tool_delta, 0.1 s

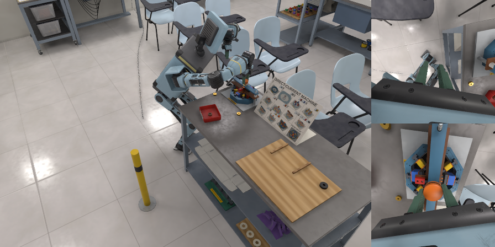R 404 1237 1822, 0 100 -1, 64 0 77, 42. L 297 1211 2162, 0 100 -1, 13 -1 -99, 25. Base. Camera 1395, -3 67 74, 100 4 0

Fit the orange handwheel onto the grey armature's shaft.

R501500509500500500490 L500500500 B500500500
